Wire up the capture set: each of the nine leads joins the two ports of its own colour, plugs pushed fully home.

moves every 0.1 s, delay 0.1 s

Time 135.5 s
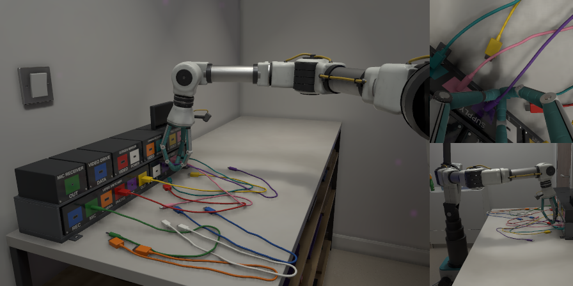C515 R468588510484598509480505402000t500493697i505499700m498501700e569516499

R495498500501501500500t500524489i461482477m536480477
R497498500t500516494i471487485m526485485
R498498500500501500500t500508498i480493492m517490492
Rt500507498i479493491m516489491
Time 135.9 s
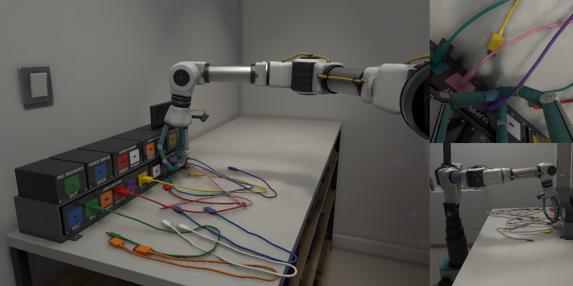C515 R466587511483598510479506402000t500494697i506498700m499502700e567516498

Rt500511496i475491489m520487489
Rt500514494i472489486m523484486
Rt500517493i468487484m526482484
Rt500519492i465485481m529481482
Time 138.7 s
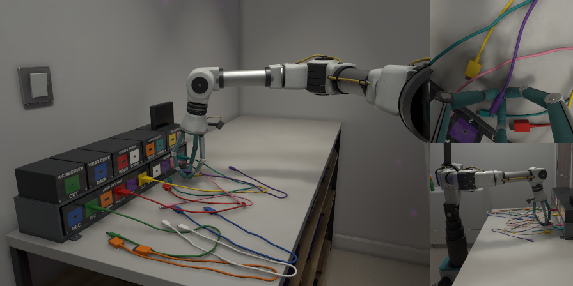C515 R478592505483598509478505403004t500491700i507504700m493505700e579517502

R501504493500495500500
R501506491500492500500
R501506491500492500500t500498500i502501500m498501500
R501504493500491500500t500492500i507504500m493504500
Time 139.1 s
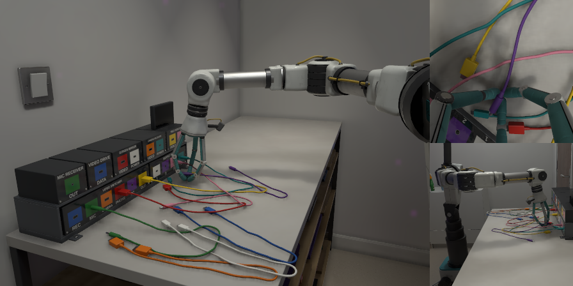C515 R478594503483598508486505401005t500491700i507504700m493505700e580518503

R500502495500491500500t500491500i509505500m492504500
R500499498500491500500i507504500
R500498499500491500500
R501498499500492500500i502501500
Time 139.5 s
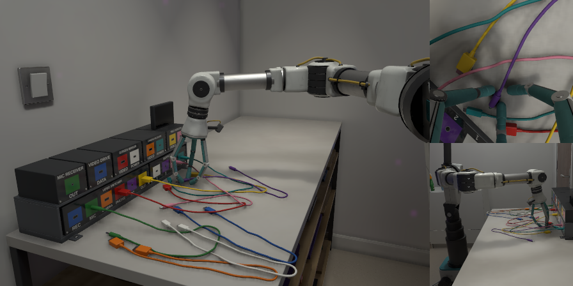C515 R478595502482598506496505400023t500482700i515509700m485509700e580518503

R501497499500494500500
R501497499500496500500
hold
hold
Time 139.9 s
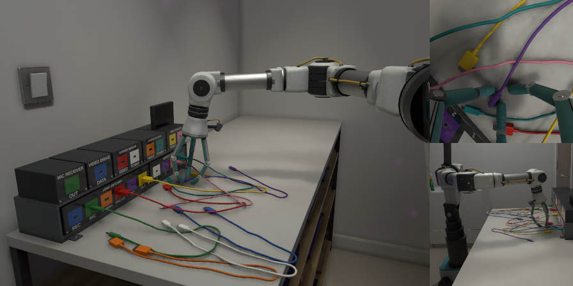C515 R478595502482598505502505400024t500482700i516509699m485509700e580519503

hold
R501498498500495494500t500499500m499501500
R501497499499490488500
R500497499498487484500
R500497499497486483500
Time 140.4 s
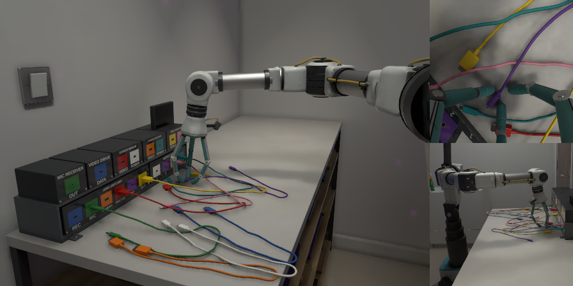C515 R478594502489599503509504401025t500481700i516509699m484510700e574518501

R501497499498488485500
R502497498499490488500
R502498498500494493500
hold
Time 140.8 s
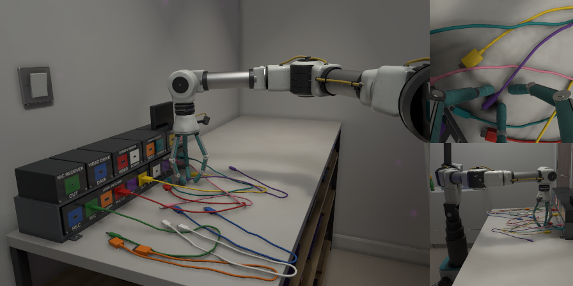C515 R480594502506600500523499403025t500481700i516509699m484510700e565517497

R501498499500499499500
Rt500503500i498499500m503498500
Rt500506500i496498500m505497500
Rm505497500
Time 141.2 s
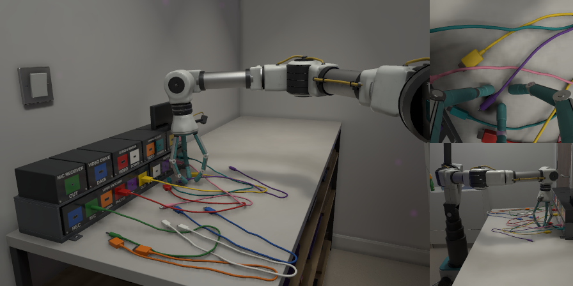C515 R480594502508600500525498403022t500482700i515509699m485509700e564517497

Rt500506500i496498500m505497500
Rt500506500i496497500m505497500
Rt500506500i496497500m505497500
Rt500501500i496497500m505497500
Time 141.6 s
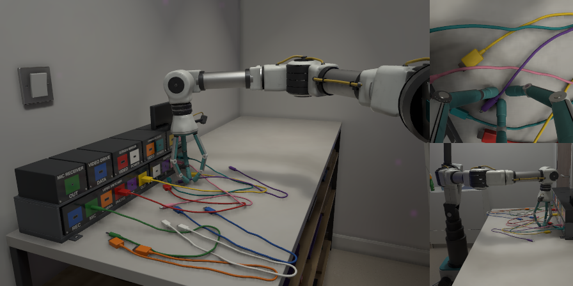C515 R480594502508600500525498403011t500489700i511507700m491506700e564517497

Ri495497499m501499499
Ri494497499m501499499
Ri495497499
Ri495497500
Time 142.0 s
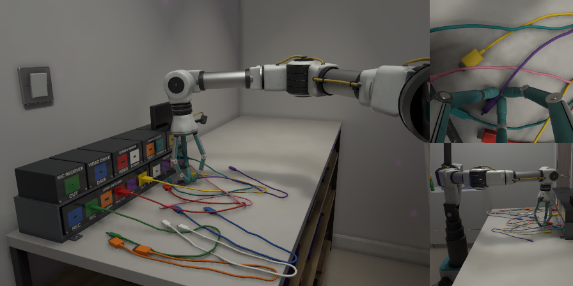C515 R480594502508600500525498403006t500489700i507505700m493505700e564517497

Ri495497500
Ri495497500
Ri494496499
Rt500505498i495496497m504497498
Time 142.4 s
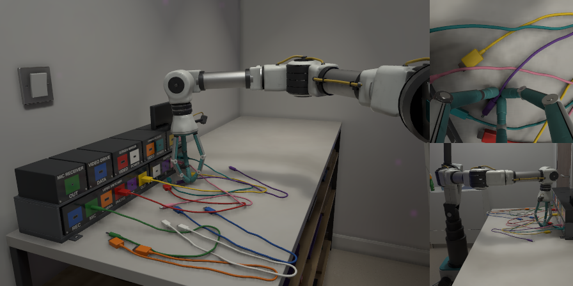C515 R480594502508600500525498403004t500489700i505503701m493504700e564517497

Rt500510497i489493495m510494496
Rt500514494i483490491m516491493
Rt500515494i482490491m515491493
Rt500510496i487492494m509494496
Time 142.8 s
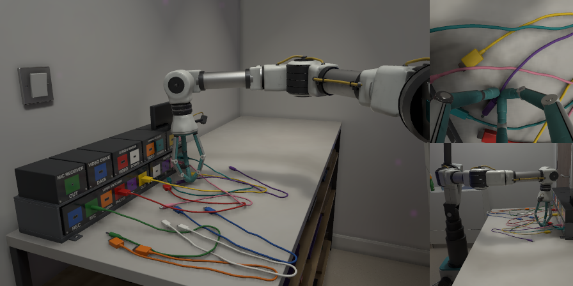C515 R480594502508600500525498403000t500491699i504502700m497503698e564517497

Rt500506498i491495496m505496498
hold
Rt500507498
hold
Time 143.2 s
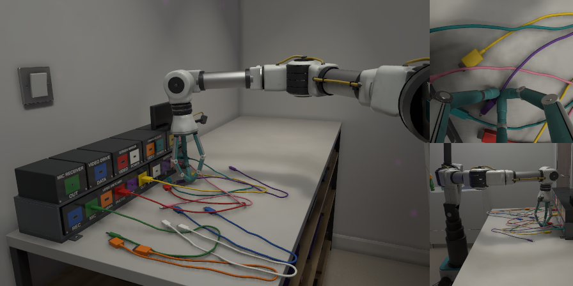C515 R480594502508600500525498403000t500490699i504502700m496503698e564517497

hold
R499499499t500506498i493496496m504497498
R498499498t500502499i499499498m499500500
R497499498t500497500i506503499m493503501
R496499498t500495500i508504500m492504501
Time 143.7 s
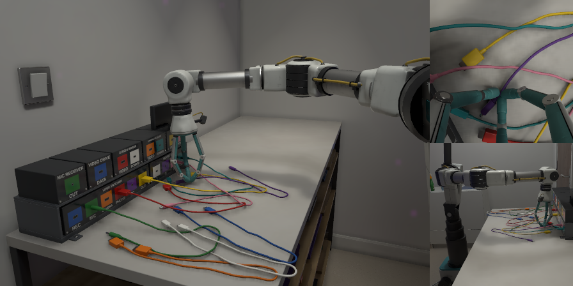C515 R479594502508600500525498403004t500489699i505504699m494504699e563517497

R496499498i509504500
R497500498
R498500498i502501500m499500500
hold
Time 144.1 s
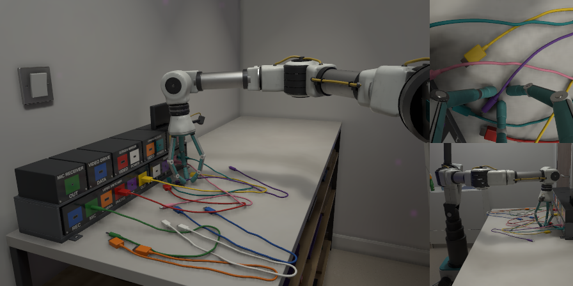C515 R478595502508600500525498403017t500485699i513508699m487507700e562517496

Ri499499500
Rt500503500i498499500m503499500
Rt500505500i496497500m505498500
Rt500505500i496498500m505497500
Rt500505500i496498500m504497500
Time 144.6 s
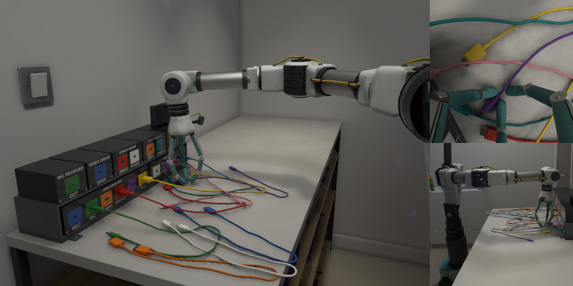C515 R478595502508600500525498403013t500488699i511507699m490506700e562517496

Rt500499500i496497500m504497500
Rt500499500i496497500m505497500
Ri495496499m500499499
Ri495497499
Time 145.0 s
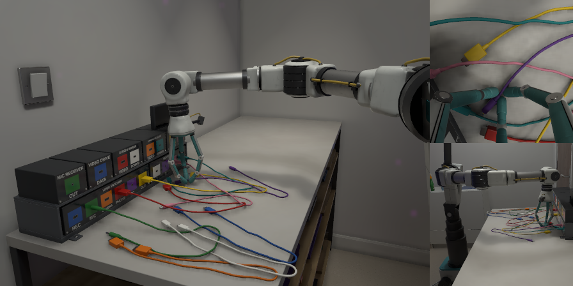C515 R478595502508600500525498403005t500488700i507504700m495504700e562517496

Ri495497499
Ri495497500
Ri495497500
Ri495497499
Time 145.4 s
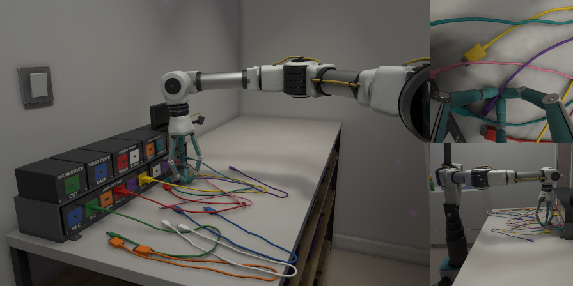C515 R478595502508600500525498403005t500488700i504502700m492504699e562517496

Rt500505498i495497497m504498498
Rt500511496i489493494m511494496
Rt500515494i483490491m517491493
Rt500513495i485491492m514492494
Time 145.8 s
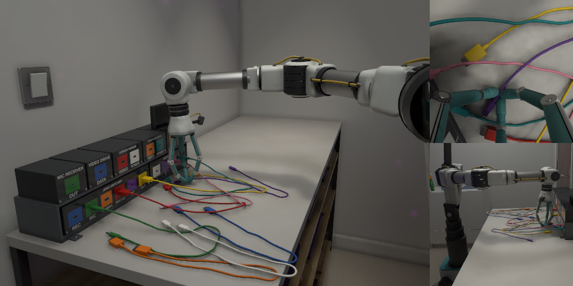C515 R478595502508600500525498403001t500489699i503502700m495503698e562517496

Rt500508497i490494495m507496497
Rm508495497
Rt500509497i489493495
hold
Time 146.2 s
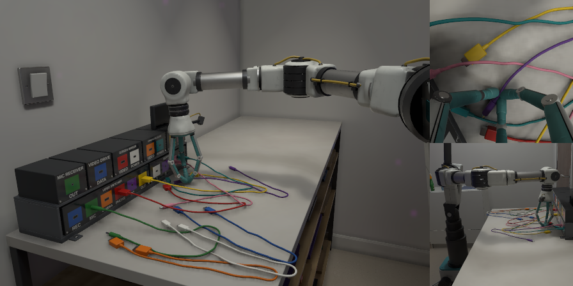C515 R478595502508600500525498403001t500490699i503502699m494503698e562517496

Rm509494496
Ri488493495m510494496
Rt500510497
Ri487492494
Rm511494496
hold
Rt500511496m511493495
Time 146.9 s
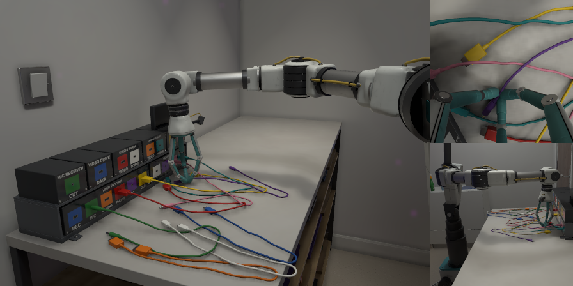C515 R478595502508600500525498403001t500490699i503502699m494504699e562517496

R502497499t500513496i484490493m514492494
R505496499t500513495i483490492m515491493
R507494500t500514495i483489491
R508492500i482489491m515491493
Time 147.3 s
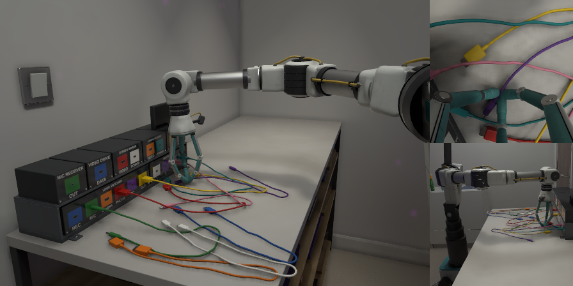C515 R479594502508600500525498403000t500490699i502502699m495503698e563517497

R506487500500502501500
R504480499500504501500t500515495i481488491m516490493
R503475499501508503500t500515494m516490492
R503474499501513506500i480488490m517490492
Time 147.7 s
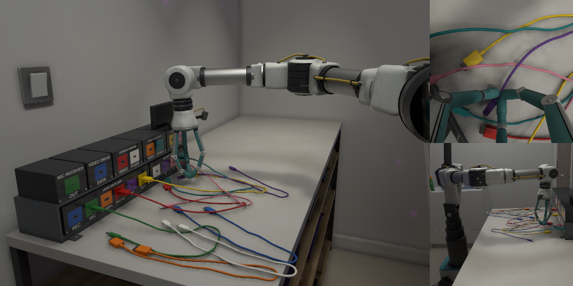C515 R480589502506600500521499402000t500490699i502502699m495503698e565515498

R504476499502518508500
R504477500501521509500t500516494m517489492
R501482502501521509500m518489492
R497488506501521509500i479487489m518489491e515496504
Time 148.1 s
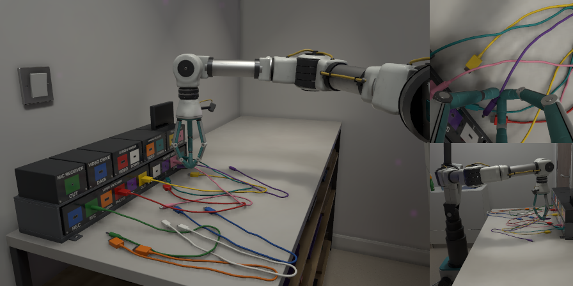C515 R480581503497600501498501400000t500490699i502502699m495503698e572513500

R494498508502521509500
R493507507502521509500
R493515505502518508500
R493519504501513506500
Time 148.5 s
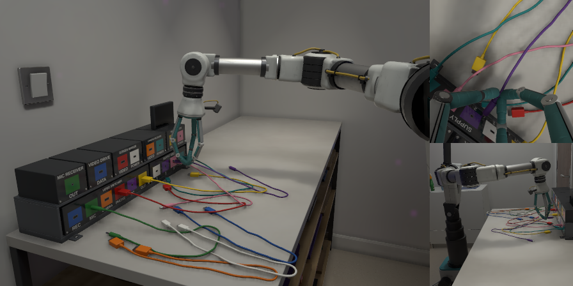C515 R478582505488599505477502403000t500490699i503502699m495503698e576513501

R494516502501508504500
R497510500
hold
hold
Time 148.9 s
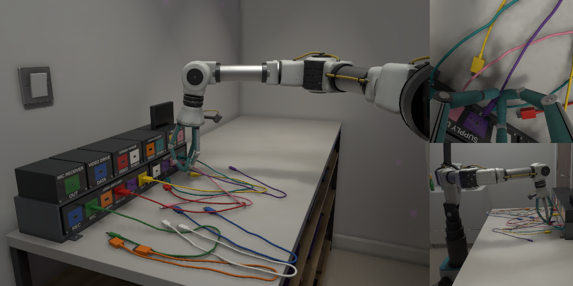C515 R476588507484599507467502405000t500490699i503502699m495503698e577515502

hold
R496499500500501500500
R492500502500502501500
R489500503
R490499503
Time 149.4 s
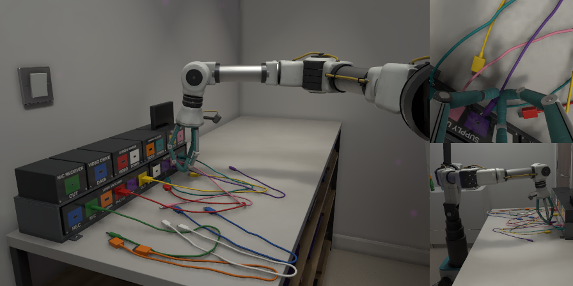C515 R474588507484598507466501406000t500490699i503502699m495503698e575515501

R493498502
R495498501
R496499500
R496498500
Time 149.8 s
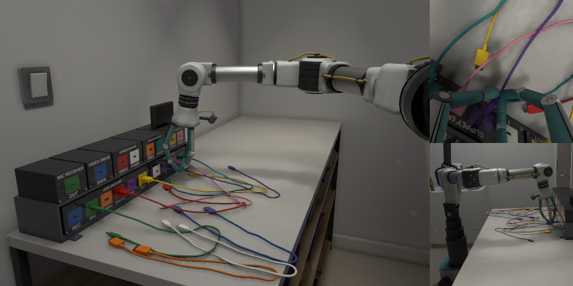C515 R471588509484598507466501406000t500490699i503502699m495503698e573516500

R497497500
R497496501
R496496501
R496496501
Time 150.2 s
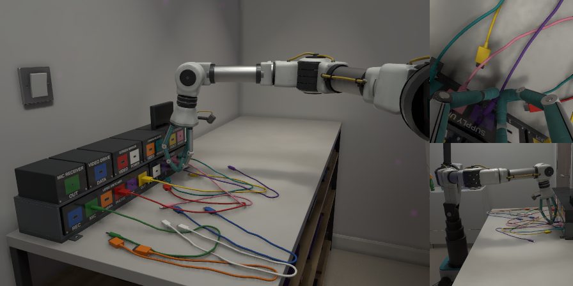C515 R470588509484598507466501406000t500490699i503502699m496503698e571516500

hold
hold
hold
hold
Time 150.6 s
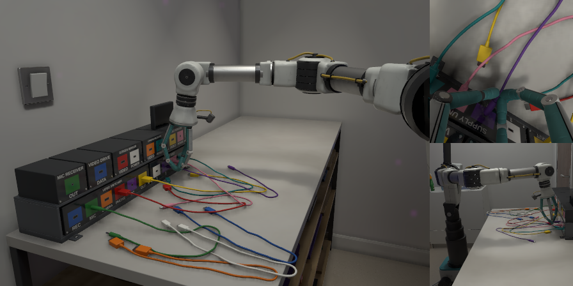C515 R470587509484598507466501406000t500490699i503502699m496503698e571515500

R497497500t500522491i473484485m524485487
R495497500t500523490i471483483m525484486
R494497500m526484486
R493497501
R493497501
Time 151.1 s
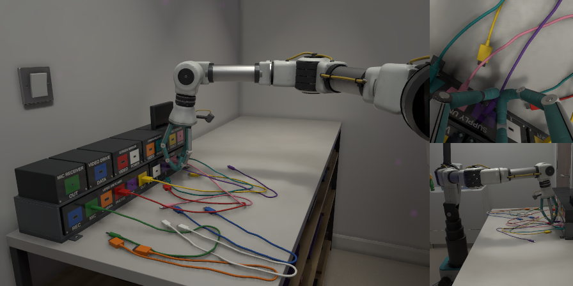C515 R470587509484599507466501406000t500491699i503502699m496503698e570515499

R493497502
R493498501
R493498501
hold
